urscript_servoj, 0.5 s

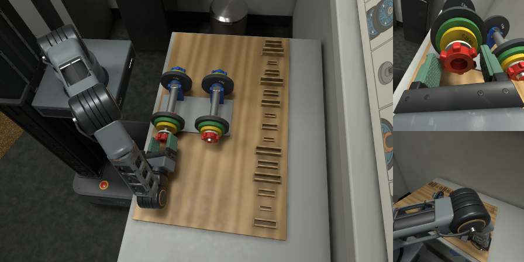R joints 51 70 89 42 105 -19, 350 -170 94, 3 100 0, 84 -2 54, 67. Torso joints 541. Base. Camera 575 -585 1006, -12 45 -89, 99 12 -7
servoj([0.8983, 1.2266, 1.5575, 0.7309, 1.8412, -0.3332])
rq_move(73)
set_torso([0.541])
set_base([0.000, 0.000, 0.0000])

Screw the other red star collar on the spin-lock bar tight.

servoj([0.8958, 1.2283, 1.5587, 0.7336, 1.8427, -1.3185])
set_base([0.000, 0.000, -0.0003])
